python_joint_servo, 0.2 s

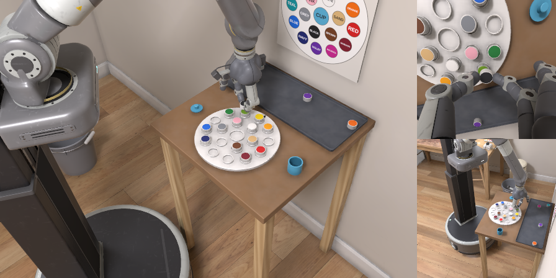R joints 3 48 20 107 -38 34 -72, 563 125 866, 0 2 -100, -18 98 2, 23, tips 0 -25 175, 30 97 176, 0 21 178, -30 96 176. Torso joints 853. Base. Camera 312 -786 1687, 10 69 -72, 98 -21 -7
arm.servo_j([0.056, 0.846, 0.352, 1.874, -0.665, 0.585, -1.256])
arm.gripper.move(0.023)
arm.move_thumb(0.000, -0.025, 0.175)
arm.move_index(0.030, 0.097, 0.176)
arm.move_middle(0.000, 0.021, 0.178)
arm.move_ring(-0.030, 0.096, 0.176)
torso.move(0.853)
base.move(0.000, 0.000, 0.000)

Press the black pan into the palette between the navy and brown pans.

arm.servo_j([0.118, 0.797, 0.348, 1.994, -0.680, 0.512, -1.285])
arm.gripper.move(0.008)
arm.move_thumb(0.000, -0.017, 0.173)
arm.move_index(0.030, 0.096, 0.176)
arm.move_middle(0.000, 0.009, 0.173)
arm.move_ring(-0.030, 0.094, 0.177)
